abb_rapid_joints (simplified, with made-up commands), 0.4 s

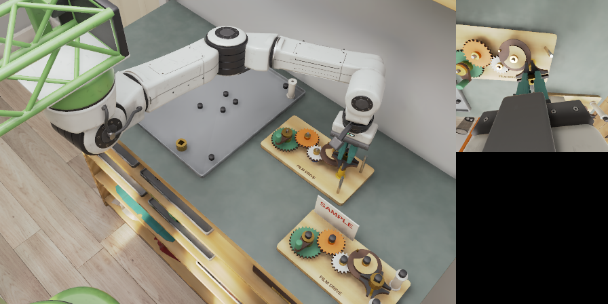R joints -5 80 85 71 -80 -91 -81, 807 -320 925, -1 0 -100, 26 -97 0, 13. Torso joints 407. Base. Camera 87 -632 1916, 42 43 -80, 70 -71 -2
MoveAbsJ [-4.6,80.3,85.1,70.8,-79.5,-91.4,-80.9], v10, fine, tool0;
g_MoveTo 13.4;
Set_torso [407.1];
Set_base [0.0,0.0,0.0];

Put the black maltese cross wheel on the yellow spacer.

MoveAbsJ [-4.7,79.3,85.5,70.8,-78.7,-90.7,-80.8], v30, fine, tool0;
g_MoveTo 0.0;
Set_base [0.1,0.0,0.0];
